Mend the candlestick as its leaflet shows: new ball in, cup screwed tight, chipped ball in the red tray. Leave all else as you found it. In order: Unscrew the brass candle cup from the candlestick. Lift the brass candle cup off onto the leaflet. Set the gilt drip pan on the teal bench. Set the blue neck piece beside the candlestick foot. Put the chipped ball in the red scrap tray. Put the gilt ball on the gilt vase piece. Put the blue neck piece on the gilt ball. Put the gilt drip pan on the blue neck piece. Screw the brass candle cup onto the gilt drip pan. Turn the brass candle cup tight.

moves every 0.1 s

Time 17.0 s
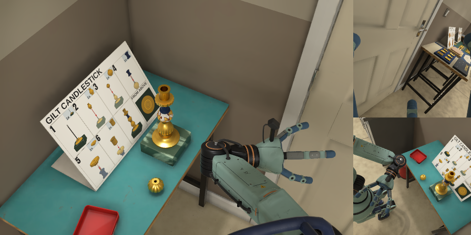C549 R586708402599507513512513402142t500418647i571541647m429541647e562674321

hold
R500498500
R501492500e502492500
R502483499e504483501
R501477499e505477501
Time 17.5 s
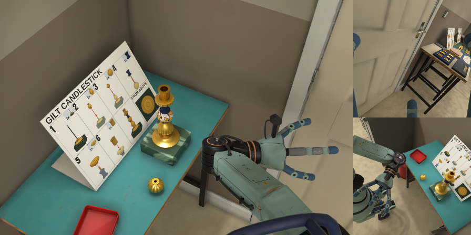C549 R587702402599507513512513402142t500418647i571541647m429541647e563671321

R500474500e505477501
R500475500e505477501
R500479500e504477503
R500481500e503477504
R500480501e503477504
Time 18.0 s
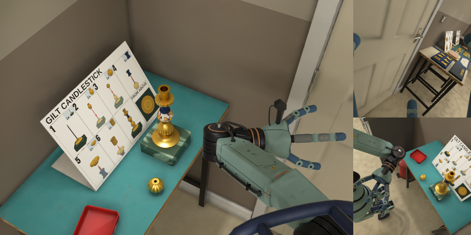C549 R587691402599507513512513402142t500418647i571541647m429541647e566658322

R499481501e503478503
R499481500e502478503
R499486500e501479505
R499494501e500487504
hold
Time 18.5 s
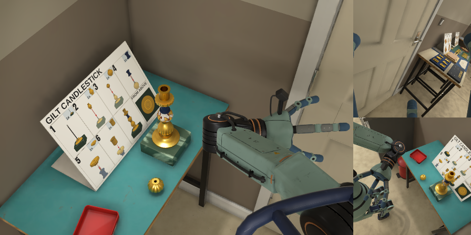C549 R586683402599507513512513402142t500418647i571541647m429541647e567647324

hold
hold
hold
hold
B507497500
B520492500
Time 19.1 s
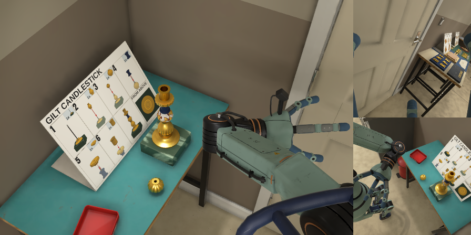C549 R586683402599508513512513402142t500418647i571541647m429541647e566647325

B534486500
B543483500
B546482499
B541484499
B528489500
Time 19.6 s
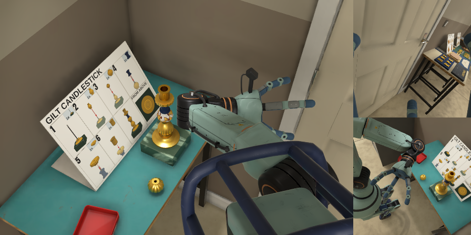C549 R570683420599507513512513402142t500418647i571541647m429541647e551647342

B513495500
hold
hold
hold
hold
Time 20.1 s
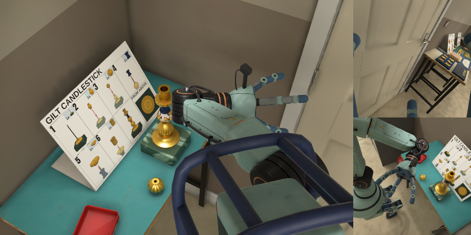C549 R569683422599507513511513402142t500418647i571541647m429541647e549647345

hold
hold
R497501502506502503500t500504500i496498500m504498500
R493503506512505507500t500512500i490494500m510494500
R489504509518507510500i490494500m510494500
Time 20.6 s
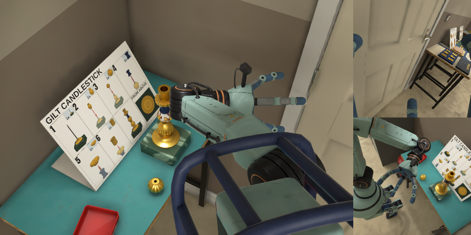C549 R567684423599512510507522403136t500423647i566538647m434538647e547648347

R487505510523509512500t500510499i491495499m509495499
R487505510525509513500t500506500i491495500m509495500
R486505510525510513500t500505500i490495500m510495500
R485505510525511513500t500505500i490494500m510494500
R484505511524512512500t500507500i490494500m510494500
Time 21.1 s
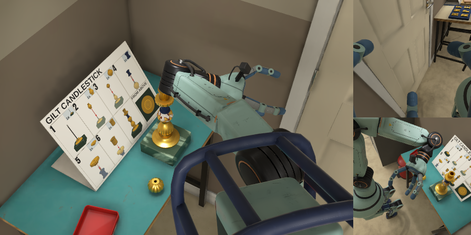C549 R559687429594533502480561424105t500436647i551529647m449529647e543649353

R483506512524513512500t500508500i490494500m510494500
R482506513524515512500t500508500i490494500m510494500
R481506513523515512500t500508500i490494500m510494500
R480506513523515512500t500509500i495497500m505497500
R480505513522516512500t500509500i495497500m504497500
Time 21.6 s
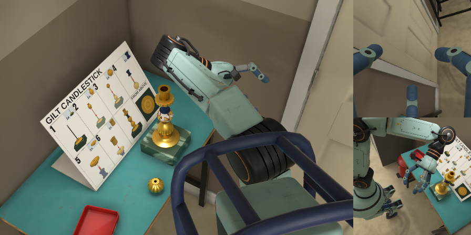C549 R548691435583555497447578466075t500449647i537521647m463521647e539651361

R479505513521518512500t500511500m503498500
R478506514520519511500t500503500i495497499m506497499
R476506515520520511500t500514497i480488494m521488494
R476506515519521511500t500504499i495497499m505497499
R476506514519521512500t500516496i486492495m513492495
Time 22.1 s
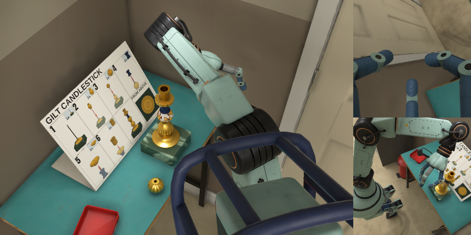C549 R535694443567574494428567518043t500464645i523513644m477513644e535654370

R476505515518521512500t500498502i510506503m489506503
R476504515516522511500t500496502
R474504515515523511500m489507503
R473504516514524512500
R473503516513524512500
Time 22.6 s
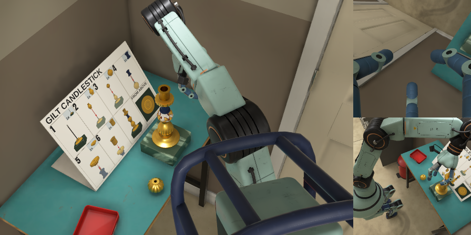C549 R520697451546589494435538566059t500462647i532519647m467519647e531658379

R474503516513524512500
R473505516512526512500
R473506515510526512500
R473507516508526513500
R472507516507526513500
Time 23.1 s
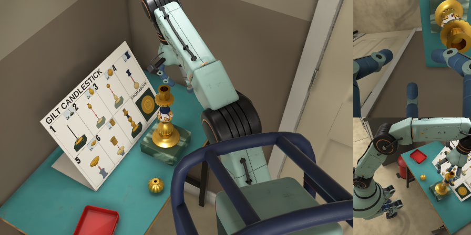C549 R504700459522597495470511595060t500462647i533519647m467519647e529663387

R473508515506526513500
R475508514506525512500
R481506510505519510500
R486505507503513507500
R493502504502506504500
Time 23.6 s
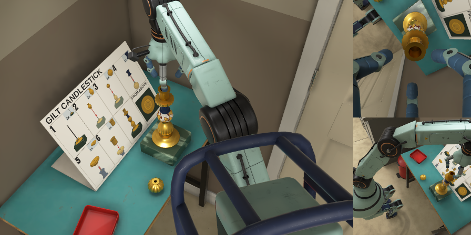C549 R492704465502600499506501600060t500462647i533519647m467519647e528665391

R498501502
hold
R500500500500500500500
hold
hold
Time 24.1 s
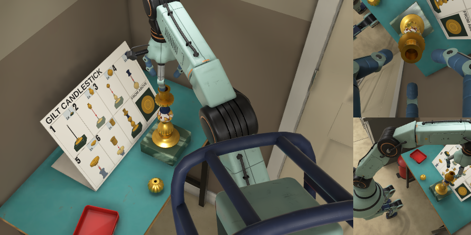C549 R491704466500600500510500600060t500462647i533519647m467519647e528665391

R500510499t500506500i495497500m504497500
R499520499
R498526499t500506500i495497500m504497500
R499527500t500502499i497498499
R500522500t500507498i491495497m509495498
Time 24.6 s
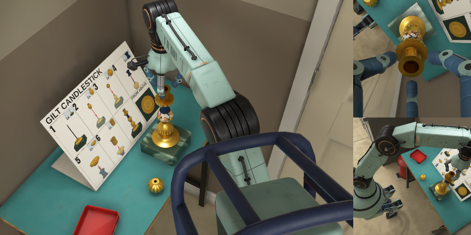C549 R491714466500600500509500600049t500468647i528516647m471516647e529663388

R500515500t500501500i499500500m502499500
R500508499t500499501
Rt500497501i504502501
hold
Rt500505500i496498500m504498500
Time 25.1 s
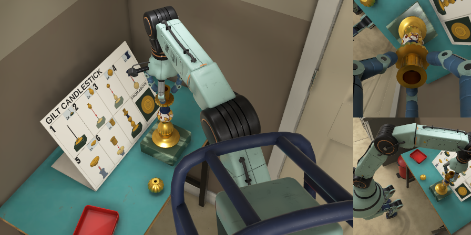C549 R491719466500600500509500600046t500469647i527515646m473515646e529663387

Ri496498500
Rt500505500i496498500m504498500
Rt500505500i496498500m504498500
Rt500505500i496498500m504498500
Rt500503500i496498500m504498500
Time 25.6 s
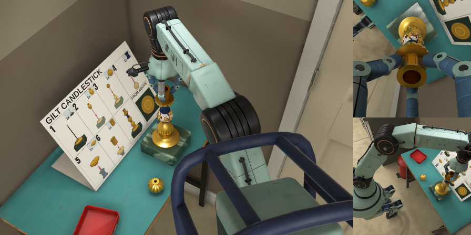C549 R491719466500600500509500600032t500476647i521512647m479512647e529663387

Rt500500499i496498500m500500499
Rt500504498i497498498m504498498
Rt500511496i490494495m511493495
Rt500513495i487492493m515491493
Ri488493494m514492494
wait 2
R500499501500495500500
R500499500500490500500
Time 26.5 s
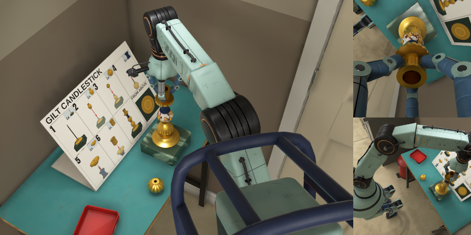C549 R491719466500600500506500600029t500477646i519511646m480511646e529663388

R500500500500486500500t500513495i488492494m514492493
R500500500500483500500t500514494i486490493m516491492
R500499500500481500500m517491492
R500499500500479501500t500514494i485489492
R500499500500475501500t500515494
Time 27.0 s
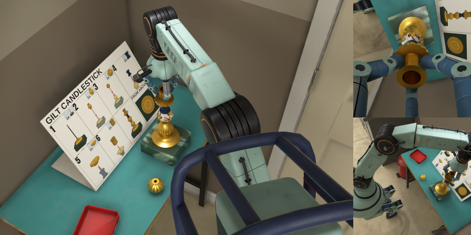C549 R491719466500600500474500597029t500477646i519512646m480511646e529663387

R500499500500469500500m518490491
R500499501500460500500
R500499501500452500500
R500499500500448501500t500516493i484489491m518490491
R500499500500448501500i483489491
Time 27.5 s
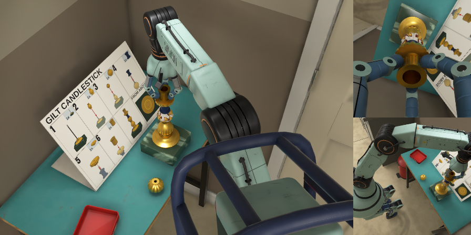C549 R491719466500600500413500550029t500477647i519511646m480511646e529663387

R500499500500448500500
R500499500500448500500
R500499501500449500500
R500499501500448501500
R499499500499448501500
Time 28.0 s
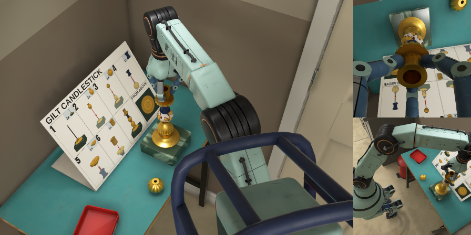C549 R491719466500600500410500456029t500478646i519511646m481511646e529663387

R499499500500448500500
R499500500500448500500
R500499500500449501500
R500499500500448501500
R499499500500452500500
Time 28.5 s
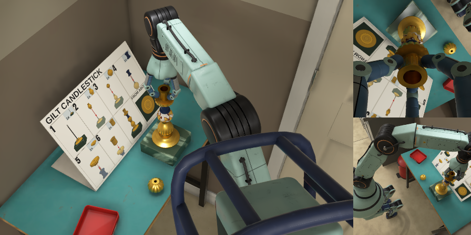C549 R491719466500600500488500401029t500478646i519511646m481511646e529663387

R499499500500470500500
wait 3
Rt500508497i491494496m509494496
Rt500499500i499500500m501500500
R500500500500501500500t500498500i502501500m498501500
R500500500500502500500t500496500i503502500m497502500
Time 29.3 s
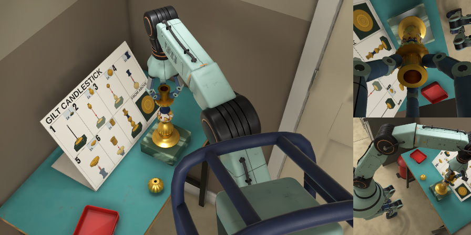C549 R491718466500600500514500401032t500476647i521512647m480513647e529663387

R500500500499508500500
R500500500499516500500
R500500500500531500500t500499500m499500500
R500500500500546499500i501500500m499500500
R500500500500551499500m499500500
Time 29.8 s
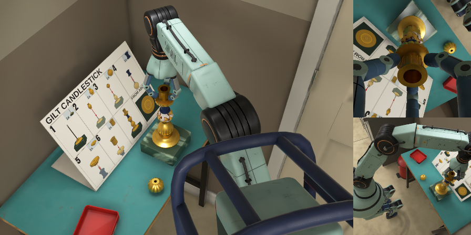C549 R491718466500600500468500405038t500473647i523514647m477514647e529663388

R500501500500552499500m499500500
R500501500500553500500
R500500500500552500500
R500499500500552499500
R500500500500552499500
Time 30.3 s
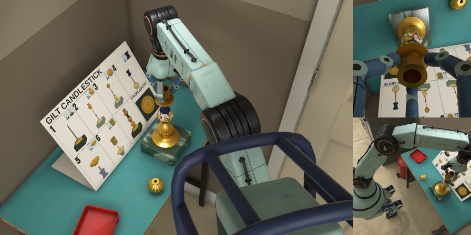C549 R491718466500600500403500475039t500473647i524514647m476514647e529663388

R500501500500552500500
R500500500500552500500
R500499500500552499500
R500500500500552499500
R500501500500553500500
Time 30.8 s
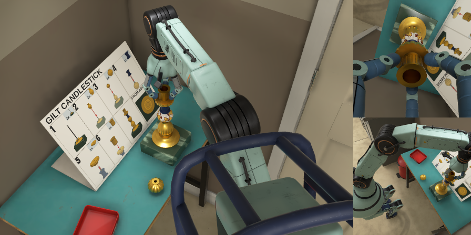C549 R491718466500600500426500567039t500473647i524514647m476514647e529663388

R500500500500552500500
R500499500500552499500
R500500500500552499500
R500501500500552500500
R500500500501553500500
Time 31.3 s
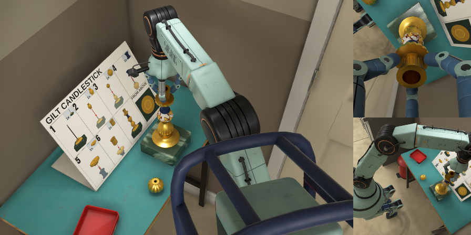C549 R491718466500600500515500599039t500473647i524514647m476514647e529663388

R500500500501552499500
R500500500500552499500
R500500500500553500500
R500500500500552500500
R500500500500552500500
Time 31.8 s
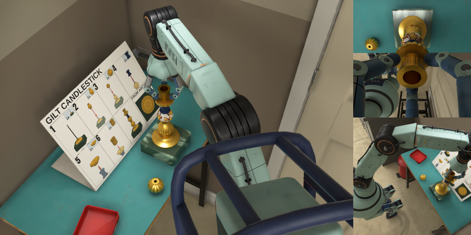C549 R491718466500600500591500541039t500473647i524514647m476514647e529663388

R500500500500552499500
R500500500500553499500
R500500500501552499500t500505500i496498500m504498500
R500500500501552499500
R500500500500549500500t500505500i496498500m504497500
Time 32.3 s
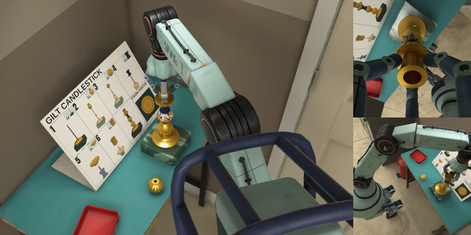C549 R491718466500600500584500446033t500476647i522512647m479513647e529663387

R500500500500530500500t500501500i499500500m504497500
R500500500500510500500t500506498i493496497m507496497
Rt500511495i486492493m513492493
R500500500500496500500t500511495m513492493
R500499500500477500500m513492493
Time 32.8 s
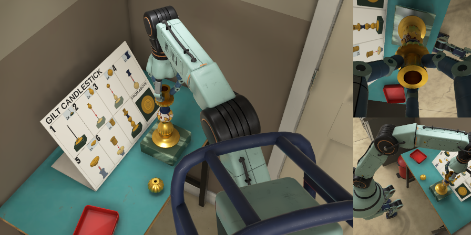C549 R491719466500600500569500427029t500478646i520512646m480512646e529663388

R500499500500457500500t500510496i486492494
R500499500500449501500t500511495i485491493m515491492
R500499500500447501500t500513494i484490492m517490491
R500499500500446501500t500514494i482489491m519489490
R500499500500446500500m519490490
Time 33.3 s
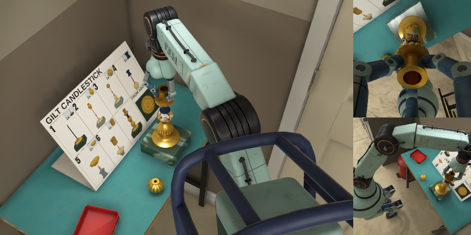C549 R491719466500600500600500500029t500478646i519512646m480511646e529663387

R500499500500446500500i483489491
R500499500500446501500
R500499500500447501500
R500499500500446500500
R500499500500447500500
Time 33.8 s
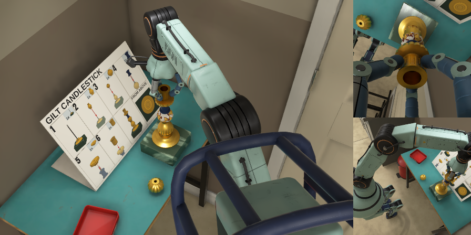C549 R491719466500600500543500590029t500478646i519511646m480511646e529663387

R500499500499447500500
R500499501499446501500
R500499501500446501500
R500499500500446501500
R500499500500446500500
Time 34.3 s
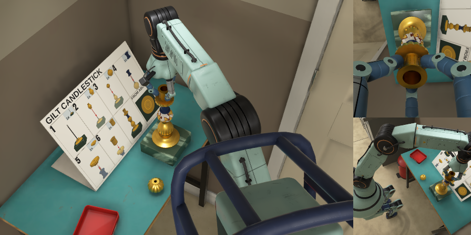C549 R491719466500600500446500584029t500478646i519511646m480511646e529663387

R500499500500447500500
R500499500500446500500
R500499500500446500500
R500499500500447501500
R500499500499446501500
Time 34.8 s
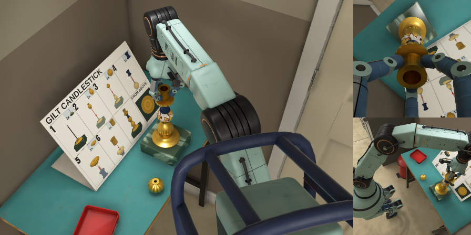C549 R491719466500600500400500499029t500478646i519511646m480511646e529663387

R499499500500446500500
R499499500500446500500
R500499500500446500500
R500499500500447501500
R500499500500446501500
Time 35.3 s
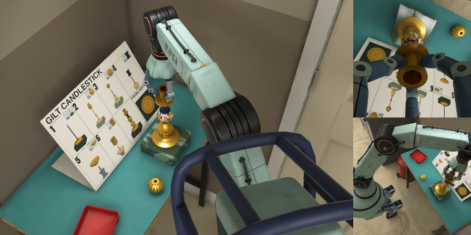C549 R491718466500600500448500414029t500478646i519511646m480511646e529663387

R500499500500446500500
R499499500500449500500
R499499500500469500500
R500499500500489500500
hold
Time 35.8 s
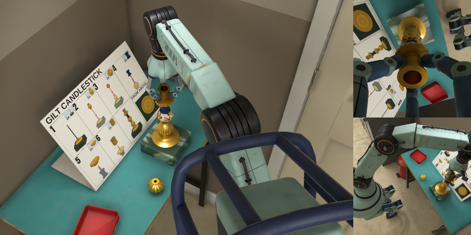C549 R491718466500600500514500401029t500478646i519511646m480511646e529663387

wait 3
R500498500
hold
hold
Rt500508497i491494496m510495496
R500498499500501500500t500499500i499500500m501500500
Rt500498500i502501500m498501500
R500499500500501500500t500496500i503502500m497502500
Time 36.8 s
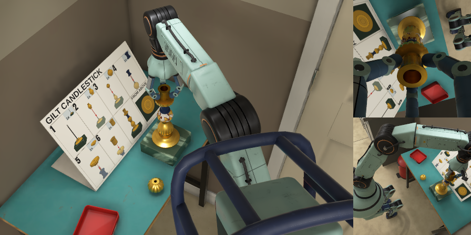C549 R491718466500600500513500401033t500475647i522512647m479512647e529663387

R500499500500507500500
R500500500500516500500
R500500500500532500500t500499500i501501500
R500500500500545500500t500499500m499500500
R500500500500551500500
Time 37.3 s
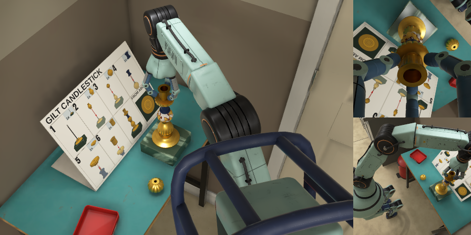C549 R491718466500600500459500409038t500473647i524513647m477513647e529663387

R500501500500552500500
R500500500500552500500
R500500500500552499500
R500500500500552499500
R500500500500553500500
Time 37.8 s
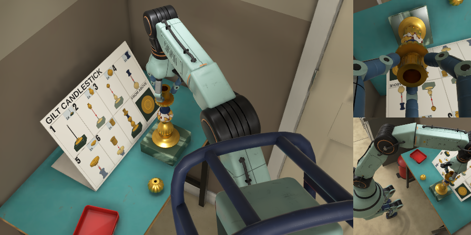C549 R491718466500600500401500485039t500472647i524514647m476513647e529663387

R500500500500552500500
R500500500500551500500
R500500500500552500500
R500500500500553500500
R500500500500552500500
